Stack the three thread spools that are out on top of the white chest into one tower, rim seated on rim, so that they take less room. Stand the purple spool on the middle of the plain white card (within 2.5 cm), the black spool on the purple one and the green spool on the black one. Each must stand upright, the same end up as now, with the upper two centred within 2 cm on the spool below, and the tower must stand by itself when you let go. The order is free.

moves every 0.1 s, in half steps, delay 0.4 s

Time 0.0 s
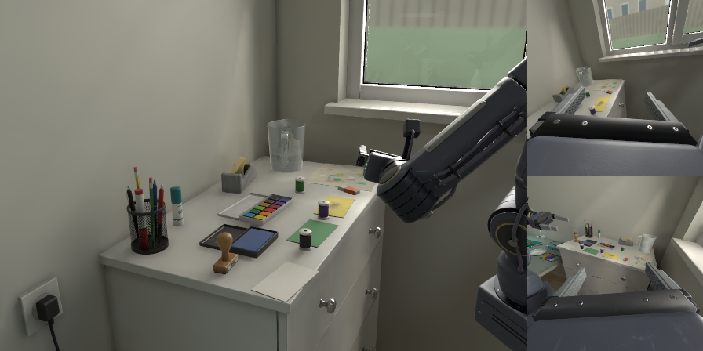C519 R663571539402516515512480597110e744516471 L562573484514507599596522485110e609514422

hold
L491508511493494495500
L478520526485486489500
L470526538478480485500
L469530543475478485500
L467532541474478486500
L467534541474476486500
L471534543475474488500
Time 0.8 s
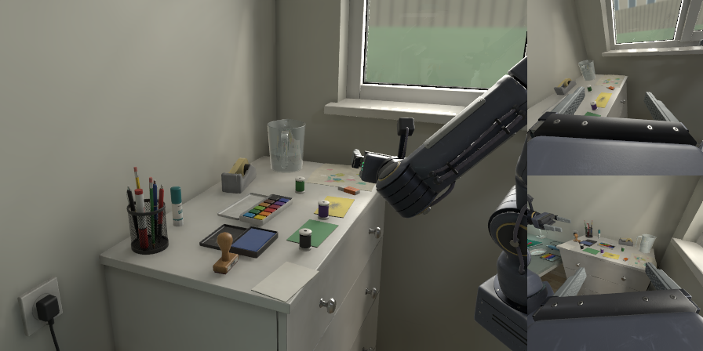C519 R663571539402516515512480597110e744516471 L558576488508514599598516490110e609514423

L473534544475474488500
L473534544476474489500
L473536544478474491500
L476536544478472491500
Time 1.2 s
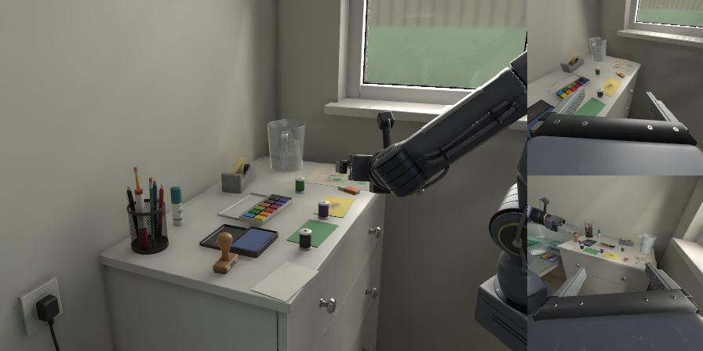C519 R663571539403516515512480597110e744516471 L551584499492535593600504507110e611513424

L475538547479470492500
L478538547482470492500
L481538550482468492500
L481536550483468494500
